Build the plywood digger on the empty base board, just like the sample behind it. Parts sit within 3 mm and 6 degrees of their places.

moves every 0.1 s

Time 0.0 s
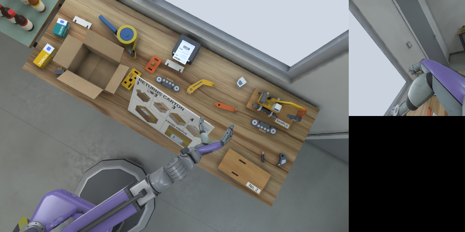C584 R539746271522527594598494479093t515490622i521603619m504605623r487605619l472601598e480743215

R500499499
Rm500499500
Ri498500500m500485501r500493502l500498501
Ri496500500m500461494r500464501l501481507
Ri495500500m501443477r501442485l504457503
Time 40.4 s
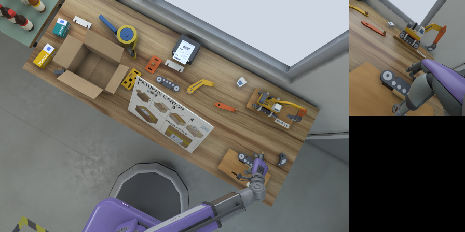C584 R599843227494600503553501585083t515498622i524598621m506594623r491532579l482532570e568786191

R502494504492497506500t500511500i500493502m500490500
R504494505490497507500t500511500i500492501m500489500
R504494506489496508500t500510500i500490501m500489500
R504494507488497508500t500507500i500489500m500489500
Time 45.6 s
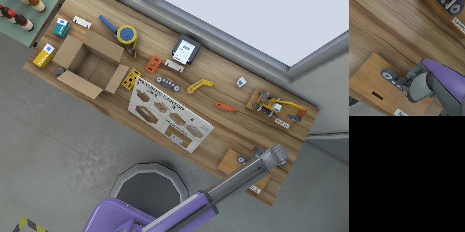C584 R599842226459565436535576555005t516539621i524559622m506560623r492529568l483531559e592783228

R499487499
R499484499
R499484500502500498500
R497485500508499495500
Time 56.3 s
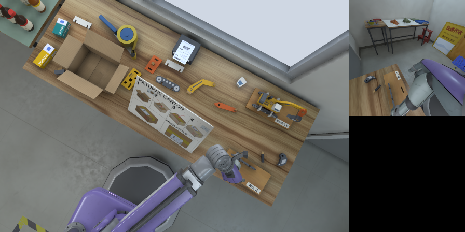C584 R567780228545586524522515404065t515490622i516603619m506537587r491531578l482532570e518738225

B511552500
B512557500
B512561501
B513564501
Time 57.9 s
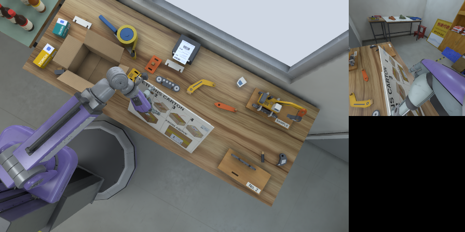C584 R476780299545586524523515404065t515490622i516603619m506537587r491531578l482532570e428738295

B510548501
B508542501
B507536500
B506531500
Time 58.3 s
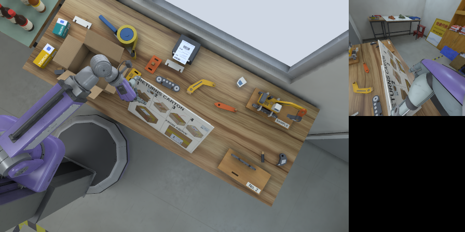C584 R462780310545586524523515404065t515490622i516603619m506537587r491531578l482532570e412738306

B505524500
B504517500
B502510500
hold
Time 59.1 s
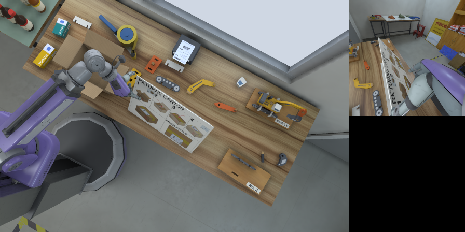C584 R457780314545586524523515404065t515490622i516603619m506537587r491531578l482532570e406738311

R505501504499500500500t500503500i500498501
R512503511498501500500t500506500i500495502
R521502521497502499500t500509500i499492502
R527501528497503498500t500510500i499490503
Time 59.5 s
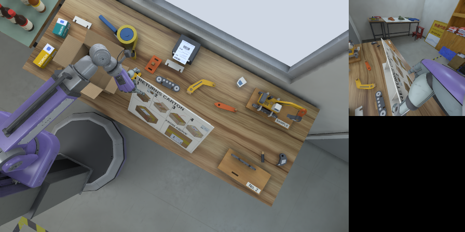C584 R463781320546586521521512403054t515498622i515597621m506537587r491531578l482532570e411739317

R532502534497503498500t500509498i499490499
R534505536497504498500t500511491i500491495
R534513535497507498500t500511488i500494493
R531523531498509499500t500505493i500496493
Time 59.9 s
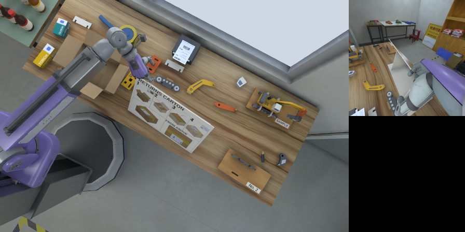C584 R477785334549586513513507401035t515512612i515586616m506537587r491531578l482532570e425742335

R527532523499510500500t500502495i500496493
R522539516500511500500t500502498i500498500m500499499r500500499
R517542509500512501500t500507497i501494500m501498497r500499497l501500498
R514544505500513501500t500501500i500499500m500500499r500500499l500500501
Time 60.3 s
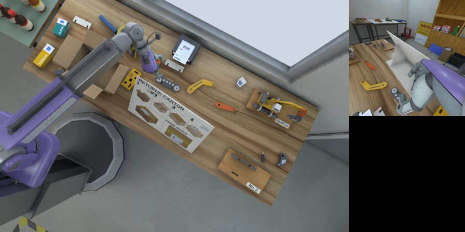C584 R486802340550587503496506400027t515516609i515580613m506535586r491531577l482532569e439756348

R512545501500514501500t500502500i501496498m500500499r500500499l501500500
R510545499500513501500t500504500i501494498m500499496r500499496l501499497
R509546497500513501500t500506499l502499496
R508546496500513501500t500496499i499505498m500501502r500501501l500501502
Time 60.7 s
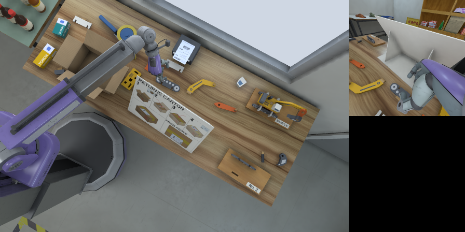C584 R490822340549587493477506403020t515519609i516575611m506535582r492530575l483531566e449773354

R506546495499513501500i499507499r500501503l500501502
R505546494499513501500l500501502
R503544492499512502500t500498500l500500502
R501540491500511502500
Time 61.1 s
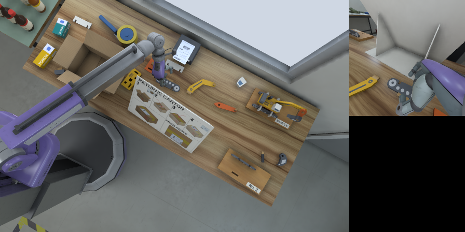C584 R492841337545588483460503409031t515513609i515582610m506537586r492531578l482532570e458790356

R499532492500508502500
R498523494500505501500
R498513496500502501500
R499505498500501501500
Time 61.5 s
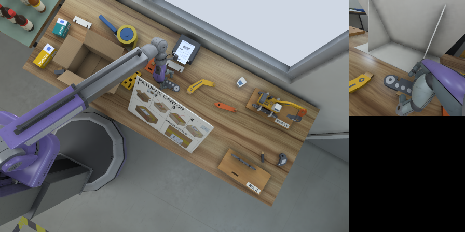C584 R491850335543588480454502411031t515513609i515582610m506537586r492531578l482532570e461800355

hold
hold
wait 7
R500500499
R500502499
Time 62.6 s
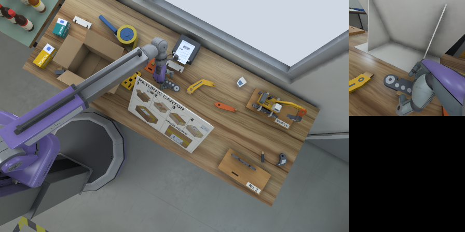C584 R492850335542588480453502412031t515513609i515582610m506537586r492531578l482532570e462800355

R499504499
R499504499
R499504499
R500504499
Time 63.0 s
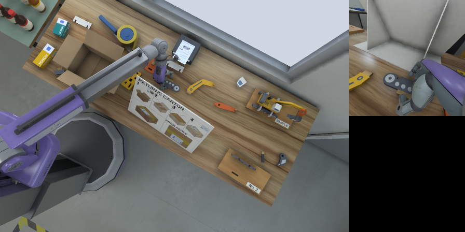C584 R491852335542588480453502412031t515513609i515582610m506537586r492531578l482532570e462802355

R500504499
R500504499
R499503499
R499502500
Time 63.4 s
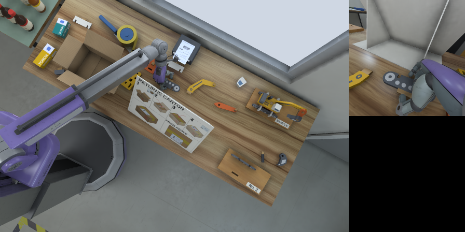C584 R491854334542588480453502412031t515513609i515582610m506537586r492531578l482532570e462804355

R499502500
R500502500
R500502499
R500499499
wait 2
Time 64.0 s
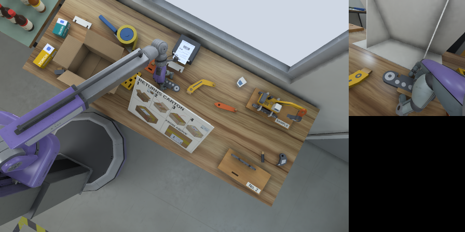C584 R491855334542588480453502412031t515513609i515582610m506537586r492531578l482532570e462804355

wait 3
Rt501504498i501498496
R500500499t501506497i501495495
hold
R500500499t501505498i501496499
R500500499t501504498i501496500
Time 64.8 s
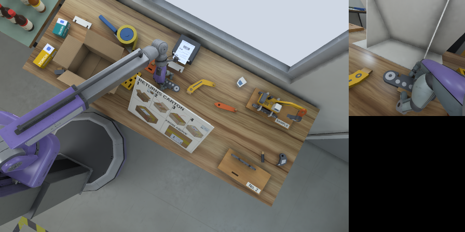C584 R492855334542588480453502412023t516519606i516578605m506537586r492531578l482532570e462804355

R500501499t500501500i500499500
Rt499503500i500496499m500499498r500500498l501500499
R501501499t499504499i500495498m500498496r500499496l501499496
Rm500498496l502499496
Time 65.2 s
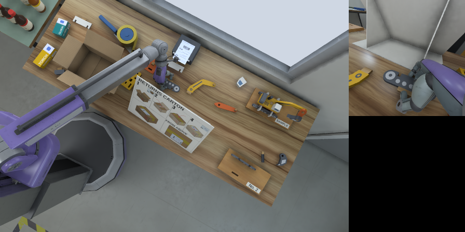C584 R492855334542588480453502412022t516519606i517577605m506536585r492531577l482532569e462805355

Rt500505499m500498496r500499496l502499496
Rm500498496r500499496l501499496
Rm501499496r500499496
Rm501499496r500499496l501500497
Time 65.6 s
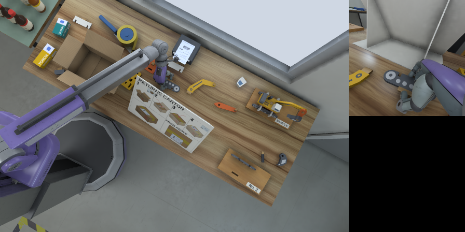C584 R492855334542588480453502412020t516520606i517575604m506533579r492530572l483530563e462805355

Rm500499496r500499496
Rm500499496r500499496l501500498
R500500499
R500496499m500500497r500500497l500501499
R500492499
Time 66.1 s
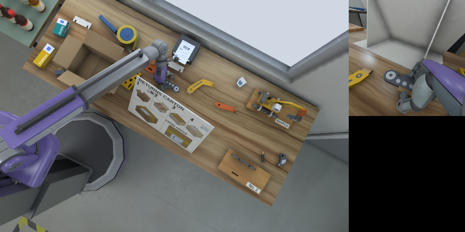C584 R492855334542588480453502412019t516520606i517576604m507532574r492528568l484530560e462804355

R500490499
R499488500500500499500i501495499r500500497
R499484500
R499478501500499499500
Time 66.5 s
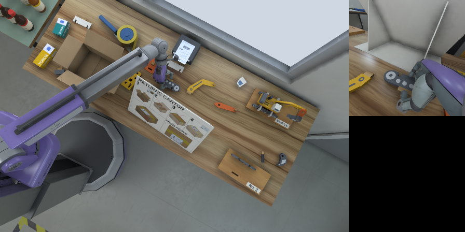C584 R492850334543588480453502412019t516520606i517576605m507532573r492529567l483531559e462800355

R499470503501498498500
R499460505502497496500
R500451505503497496500
R502445504503497496500
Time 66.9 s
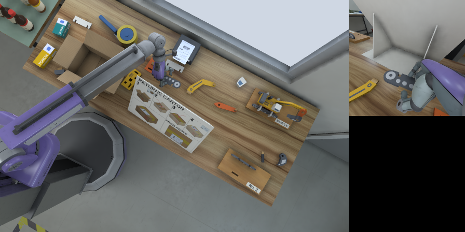C584 R492835336547587484457507410019t516520606i517576605m507532573r492529567l483531559e459786355

R503444502504497496500
R502444500504497496500
R502443497505497496500
R502444495505497496500
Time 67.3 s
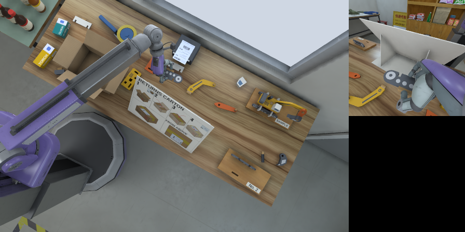C584 R493811337552585491461514409019t516520606i517576605m507532573r492529567l483531559e456765352

R501444492506497496500
R498446488506497496500
R495447482506498496500
R491454474506498496500
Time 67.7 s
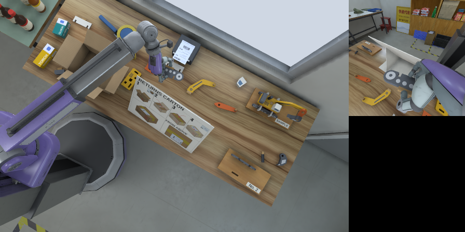C584 R493789333556583501466524409019t516520606i517576605m507532573r492529567l483531559e452744343

R486462467506498496500
R481474459506498495500
R477486453506498495500
R474500451505499497500
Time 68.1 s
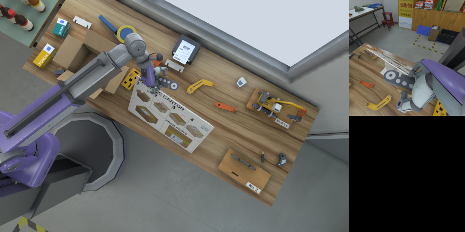C584 R486777317561578510471535411019t516520606i517576605m507532573r492529567l483531559e440734324

R474511451503499498500
R477521454502500499500
R479529458501500500500
R481535463500500501500
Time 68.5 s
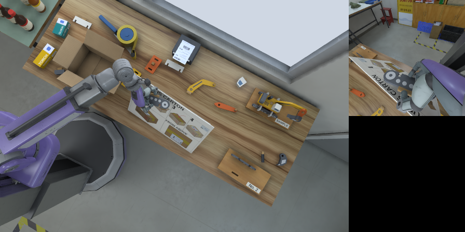C584 R477785298563577514472539412019t516520606i517576605m507532573r492529567l483531559e429740305

R484540467499500503500
R486544470498500504500
R488546473498500505500
R490547475498500506500
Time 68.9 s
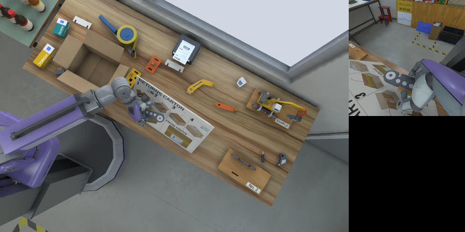C584 R470803285559580513471536411019t516520606i517576605m507532573r492529567l483531559e424755294

R491548477498500506500
R491547477497500506500
R491544477497501506500
R492534479498501505500
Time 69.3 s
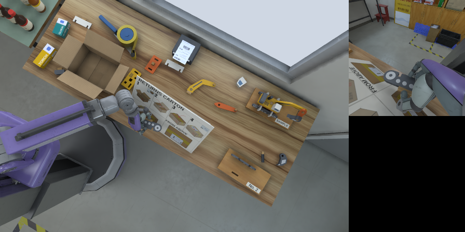C584 R467823276553584510468530410019t516520606i517576605m507532573r492529567l483531559e424770287

R493523483499501504500
R495512489
R497505495500501501500
hold
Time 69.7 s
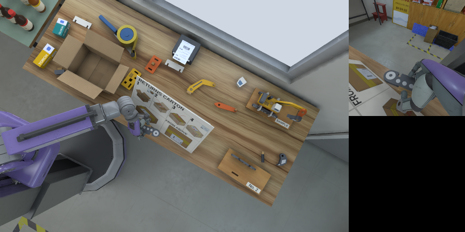C584 R465830271550586509467529410019t516520606i517576605m507532573r492529567l483531559e423775284

hold
hold
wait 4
B499498500
B497492500
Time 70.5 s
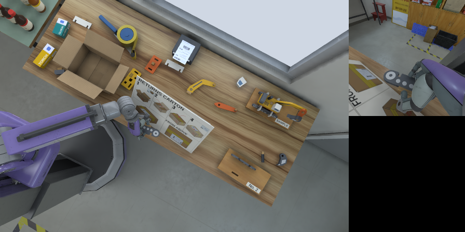C584 R465830270550586509466528410019t516520606i517576605m507532573r492529567l483531559e424775283

B494482500
B491473500
B488464500
R501500499 B486457501
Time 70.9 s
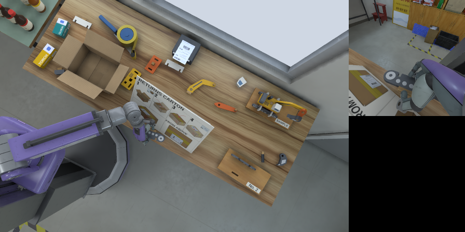C584 R473830263550586509466528410019t516520606i517576605m507532573r492529567l483531559e432775276

B484450501
B482445500
B480441500
B480440501
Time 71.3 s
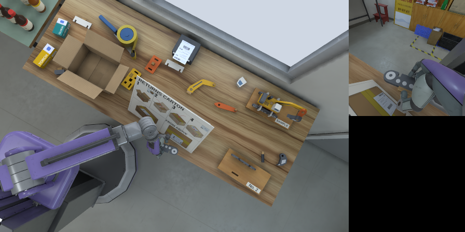C584 R490830246550586509466528410019t516520606i517576605m507532573r492529567l483531559e449775259

B479438501
B479438500
B480440500
B482444500
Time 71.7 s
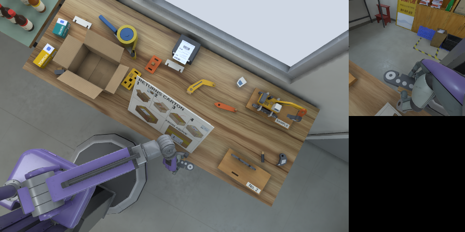C584 R510830227550586509466529410019t516520606i517576605m507532573r492529567l483531559e469775240

B483449501
B485455501
B488463500
B491472500
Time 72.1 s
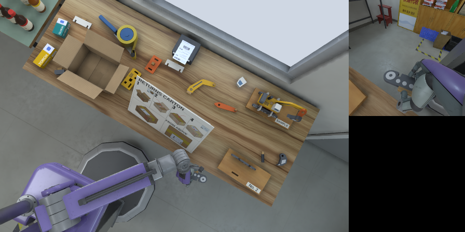C584 R525830212549586509466529410019t516520606i517576605m507532573r492529567l483531559e484775226

B493481500
B496490500
hold
hold
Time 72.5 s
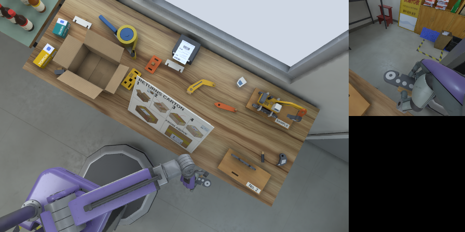C584 R529830209550586509466529410019t516520606i517576605m507532573r492529567l483531559e488775222

hold
hold
R501500499
R507500499
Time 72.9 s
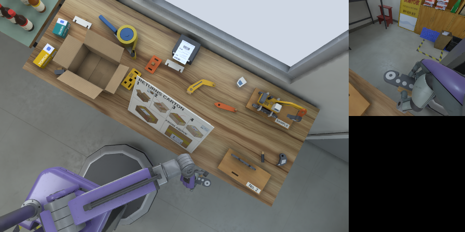C584 R529830209550586509466529410019t516520606i517576605m507532573r492529567l483531559e488775222

R516500499500501499500
R529501497501502498500
R539501496502502497500
R547502495502501496500
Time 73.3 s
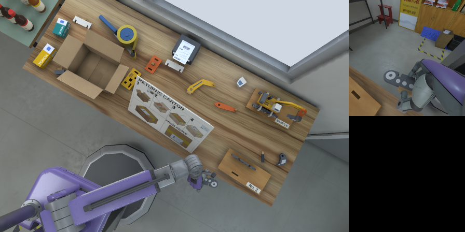C584 R540831208552585509465530411019t516520606i517576605m507532573r492529567l483531559e498776221

R551502494502501496500
R552503495500502497500
R552504495498503499500
R550506496494504501500
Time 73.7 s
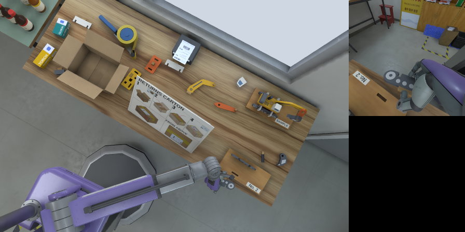C584 R562832206554584508464532412019t516520606i517576605m507532573r492529567l483531559e518778221

R548508497491506503500
R542511498489508505500
R536514499487508506500
R528518500487507506500
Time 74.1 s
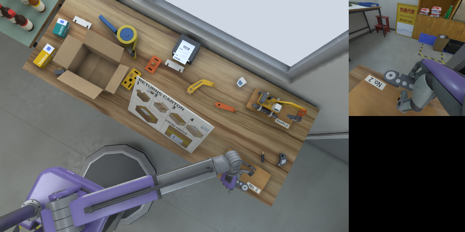C584 R580837204548587490453515413019t516520606i517576605m507532573r492529567l483531559e542786228

R522520500488507506500
R513520500491505505500
R507517500494503503500
R502514500
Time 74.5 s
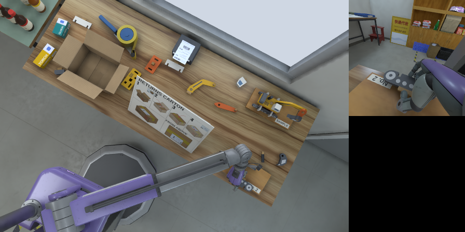C584 R586846203541588474446500416019t516520606i517576605m507532573r492529567l483531559e555797234

R500510500
R499507500500500500500
R499506500t500503500i500496499
R499504500t500501500i500499500r500500499l501500500
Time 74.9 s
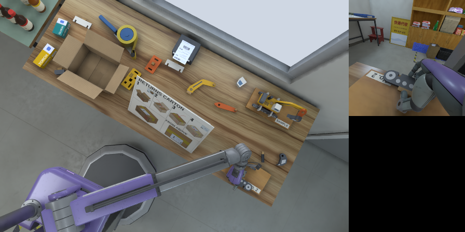C584 R586850203540588473446499416019t516520606i517576605m507532573r492529567l483531559e555801235

Rt500499500i500501500r500500501l500500501
Rr499500500l500500501
Ri500502500r500500499l500500501
Rt500498501i500502500r500500499l501500500
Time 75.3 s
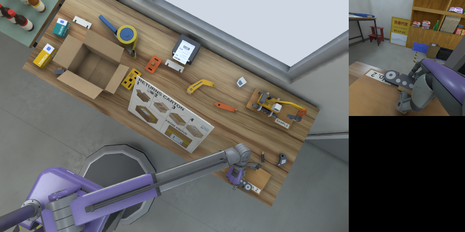C584 R586850203540588473446499416020t516520606i517577605m507532573r492529567l483531559e555801235

R499499500t499496501i499503502
Rt499492506i499506508m500501504r500500503l500500502
Ri499506507m500502508r499502505l499500506
Ri499504505m500503509r499501506l499500505
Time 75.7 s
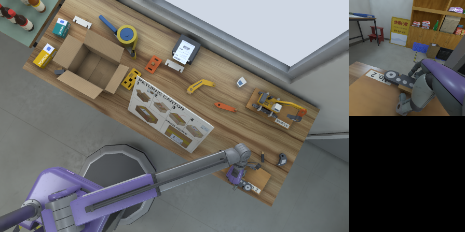C584 R586850203540588473446499416028t516515610i516583611m507533577r492529570l483531561e555801235

R500500500t499495502m500503508r499502505l500500506
R500495500m499502506r500501503l501500505
R500490500t498495501r500501503
R500485500m500500502r500501503l500501502
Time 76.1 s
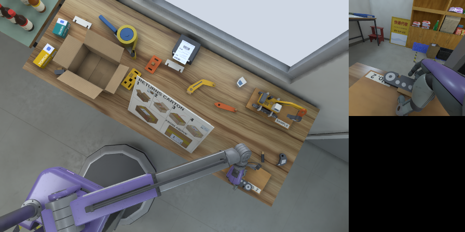C584 R586848203540588474446499416035t515510612i515584613m506536585r492531576l483530567e555799235

R499483500t499500500m500500501l500501502
R499488500t500501500r500500501
Rl500501502
hold
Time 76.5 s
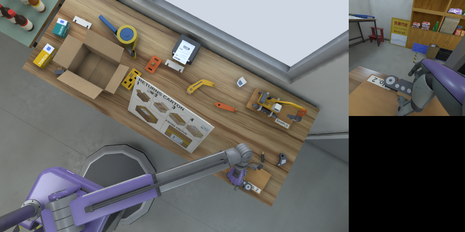C584 R586844203540588473446499416035t515510612i515584613m506536586r492531578l482532570e555795235

hold
Ri500501501m500501501
Rt501496504i501506504m499506509
Rt503489508i504513507m499525529
Rt498485508i505513505m499547534
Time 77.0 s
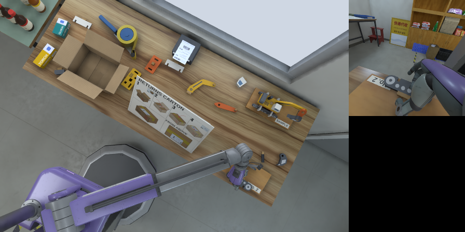C584 R586844203540588473446499416055t516503618i517594619m505550607r492531578l482532570e555795235

Rt499485506i507512502m501553525
Rt499490502m501540509
Rt501495500m501524500
Rt500498500m501513499
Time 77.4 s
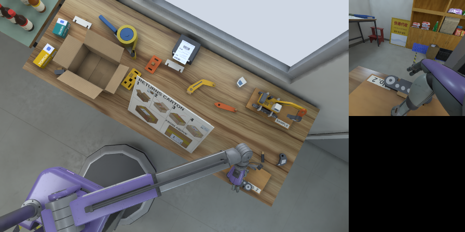C584 R586844203540588473446499416093t515491622i523603619m506601623r492531578l482532570e555795235

Rt500499500
R499498499501500500500t500505500i501497501m500495500
R499497498504500501500t500509500i501494502m500489500
R498495498507499501500t500511500i500492502m500488500
